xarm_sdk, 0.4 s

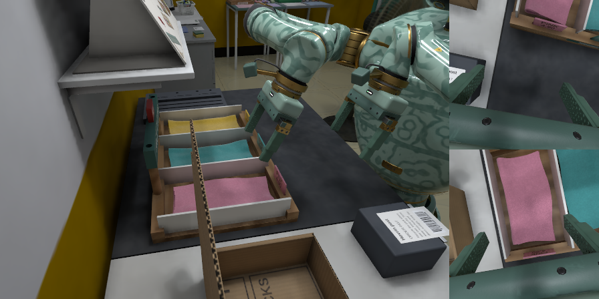R 589 -140 186, 39 -18 -91, -43 -90 -1, 110. L 422 -20 187, 30 -15 -94, -43 -90 0, 110. Base. Camera 954 239 522, -48 -67 -57, -81 59 -1
right.set_servo_cartesian([589.4, -139.9, 186.3, -179.6, -25.2, -25.5])
right.set_gripper_position(850)
left.set_servo_cartesian([421.7, -20.4, 186.8, -180.0, -19.8, -25.7])
left.set_gripper_position(850)
base.move(0.0, 0.0, 0.0)

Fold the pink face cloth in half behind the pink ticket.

right.set_servo_cartesian([589.8, -140.0, 185.8, -179.6, -25.1, -25.5])
left.set_servo_cartesian([422.2, -20.7, 186.5, -180.0, -19.7, -25.8])
base.move(-16.3, 6.9, 0.1)
